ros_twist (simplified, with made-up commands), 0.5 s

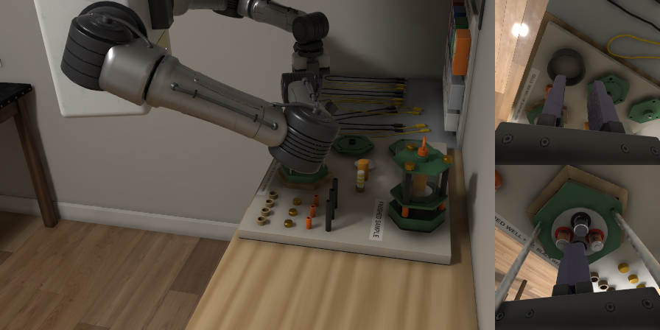R 383 80 92, 1 0 -100, 72 -70 0, 0. L 426 320 164, 0 0 -100, 100 10 0, 30. Base. Camera 339 -1117 728, -6 87 -48, 100 4 -6

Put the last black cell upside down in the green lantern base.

right_twist: {linear: {x: 0.000, y: 0.000, z: 0.135}, angular: {x: 0.00, y: 0.00, z: 0.00}}
right_gripper: {position: 0.000}
left_twist: {linear: {x: 0.000, y: 0.000, z: 0.000}, angular: {x: 0.00, y: 0.00, z: 0.00}}
left_gripper: {position: 0.030}
cmd_vel: {linear: {x: 0.000, y: 0.000}, angular: {z: 0.000}}
